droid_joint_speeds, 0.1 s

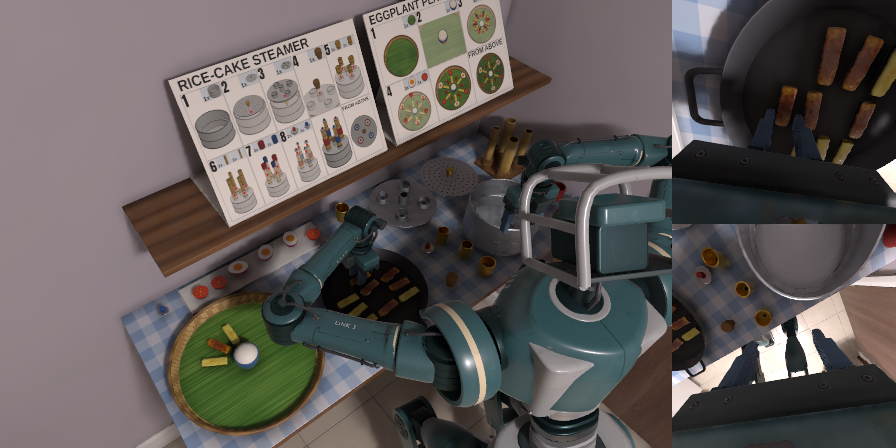R joints 117 47 -96 125 114 -92 -100, 335 -154 187, 0 0 -100, -4 -100 0, 76. L joints 80 54 -84 109 -96 90 -21, 433 231 35, 0 0 -100, -97 -24 0, 26. Torso joints 263. Base. Camera -276 567 1090, 63 -24 -74, -36 -93 0

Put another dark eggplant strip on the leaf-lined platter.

[0.00, 0.00, 0.00, 0.00, 0.00, 0.00, 0.00, 0.31, -0.08, -0.01, -0.03, -0.04, -0.07, -0.09, -0.03, 0.79, 0.000, 0.000, 0.000, 0.00]
